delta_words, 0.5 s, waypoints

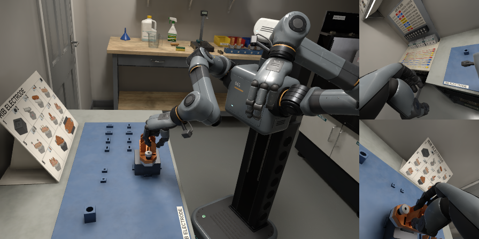R -45 498 787, -11 96 25, -97 -15 17, 5, tips 17 31 123, 25 60 124, 6 45 63, -14 43 56. L 226 274 630, 1 100 0, 52 -1 86, 35, tips 17 -21 124, 26 -72 125, 6 -72 124, -13 -40 67. Base. Camera 650, 4 45 89, 100 -9 0

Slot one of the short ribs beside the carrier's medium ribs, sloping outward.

R down 9 away 1 tipaway 0 close 5t501508498i499493498m500500500r500500500 L right 0 open 1t500500500i500500500m500500500r500500500 B500500500
